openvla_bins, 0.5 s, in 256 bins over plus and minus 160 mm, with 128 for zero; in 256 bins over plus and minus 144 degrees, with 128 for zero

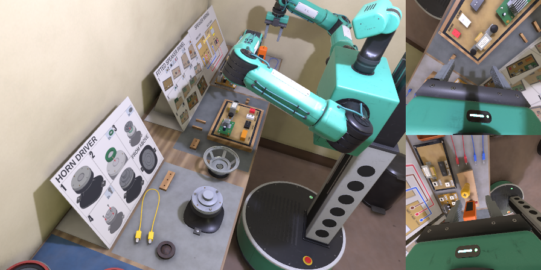R 365 -518 1670, -12 74 67, 95 27 -13, 58. L 181 -252 1469, -13 73 67, -97 6 -25, 88. Base. Camera 950, 12 -73 -67

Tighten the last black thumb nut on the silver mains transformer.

done
